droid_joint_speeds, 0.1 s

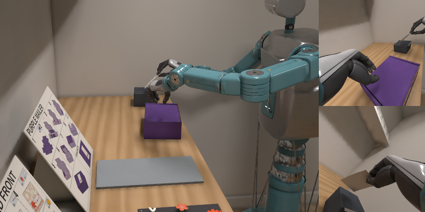R joints 34 38 -39 116 -39 -65 71, 613 -276 181, 79 -27 -55, 53 -13 84, 0, tips 15 41 124, 20 51 125, 4 53 125. L joints 90 41 -85 84 100 -37 17, 612 97 160, -9 -50 -86, -89 42 -15, 18, tips 15 -30 125, 21 -63 125, 4 -64 125. Torso joints 275. Base. Camera 638 1549 627, -1 -95 -32, -100 1 2

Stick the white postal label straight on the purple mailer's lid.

[0.25, -0.56, -0.35, -0.04, -0.17, -0.33, -0.41, 1.00, 0.000, 0.000, 0.000, 0.000, 0.000, 0.000, 0.000, 0.000, 0.000, 0.01, -0.21, 0.12, -0.36, 0.23, -0.36, -0.85, 0.81, 0.000, 0.000, 0.000, 0.000, 0.000, 0.000, 0.000, 0.000, 0.000, 0.000, 0.000, 0.000, 0.00]
